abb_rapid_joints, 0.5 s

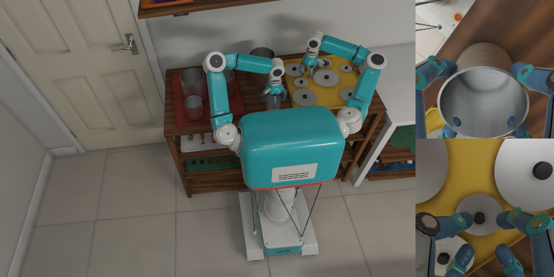R joints 99 61 -64 99 104 -100 -28, 486 -212 106, 2 1 -100, 1 100 1, 34, tips 0 -24 123, 24 0 123, 0 24 123, -24 0 123. L joints 134 37 -90 111 126 -72 -1, 321 7 103, -1 1 -100, 8 100 1, 71, tips 0 40 122, 42 0 123, 0 -44 123, -43 0 123. Torso joints 251. Base. Camera -740 289 1267, 60 5 -80, -6 -99 -11
T_ROB_R: MoveAbsJ [99.1,60.9,-64.5,99.0,103.5,-100.1,-27.7], vmax, fine, tool0;
T_ROB_R: g_MoveTo 34.5;
T_ROB_R: Set_thumb [0.0,-24.1,123.0];
T_ROB_R: Set_index [23.8,0.0,123.2];
T_ROB_R: Set_middle [0.0,23.8,123.1];
T_ROB_R: Set_ring [-24.0,0.0,123.1];
T_ROB_L: MoveAbsJ [134.2,37.1,-90.1,111.3,125.8,-72.5,-1.2], vmax, fine, tool0;
T_ROB_L: g_MoveTo 70.9;
T_ROB_L: Set_thumb [0.0,39.9,122.0];
T_ROB_L: Set_index [42.1,0.0,122.6];
T_ROB_L: Set_middle [0.0,-44.3,122.7];
T_ROB_L: Set_ring [-42.7,0.0,122.7];
Set_torso [251.4];
Set_base [0.0,0.0,0.0];

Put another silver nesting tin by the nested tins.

T_ROB_R: MoveAbsJ [93.1,69.4,-64.7,89.0,99.7,-100.0,-48.0], vmax, fine, tool0;
T_ROB_R: g_MoveTo 34.7;
T_ROB_R: Set_thumb [0.0,-23.6,123.0];
T_ROB_R: Set_index [24.4,0.0,123.2];
T_ROB_R: Set_middle [0.0,24.4,123.1];
T_ROB_R: Set_ring [-24.2,0.0,123.0];
T_ROB_L: MoveAbsJ [133.7,25.4,-90.7,103.3,124.3,-69.7,1.6], vmax, fine, tool0;
T_ROB_L: g_MoveTo 56.1;
T_ROB_L: Set_thumb [0.0,7.9,110.0];
T_ROB_L: Set_index [-6.9,-3.0,97.6];
T_ROB_L: Set_middle [0.0,6.1,98.0];
T_ROB_L: Set_ring [6.3,-3.0,98.7];
Set_base [0.1,0.0,0.0];
